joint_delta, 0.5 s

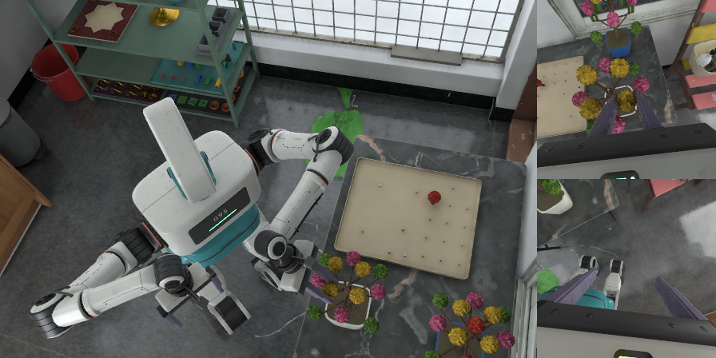R joints 147 50 -106 118 -45 98 -113, 300 -200 328, 0 0 -100, 0 -100 0, 128. L joints 128 15 -103 98 -84 94 -74, 498 89 299, 46 28 -85, 50 -86 -1, 40. Torso joints 246. Base. Camera 865 -186 1671, -46 23 -85, 63 76 -14

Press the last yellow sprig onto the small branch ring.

R500499500499500500500500 L493556523510516474487490 B500500500
